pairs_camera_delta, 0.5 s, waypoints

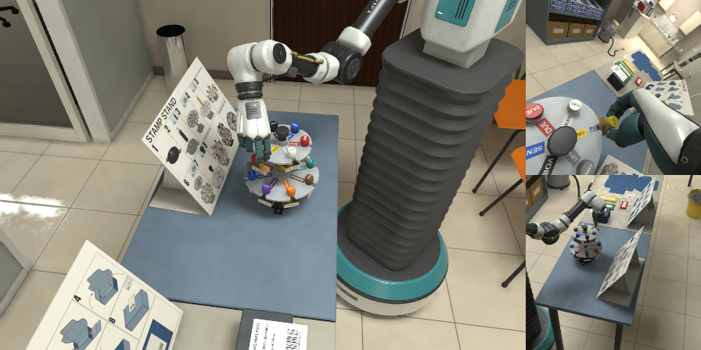R -5 -54 972, 2 71 71, 14 70 -70, 15, tips 14 31 124, 23 61 125, 6 62 125, -10 43 56, -22 41 51. Base. Camera 888, -1 -71 -71

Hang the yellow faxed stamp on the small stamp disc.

position x=+15 y=-14 z=+15 rotation rx=+1.3 ry=+0.8 rz=+0.5 grip=-15 thumb thumb_x=+2 thumb_y=+24 thumb_z=-9 index index_x=-2 index_y=-13 index_z=-5 middle middle_x=+0 middle_y=-12 middle_z=-5 ring ring_x=+0 ring_y=+0 ring_z=+0 little little_x=+1 little_y=-1 little_z=+1 | base forward=+0 left=+0 turn_left=+0.0
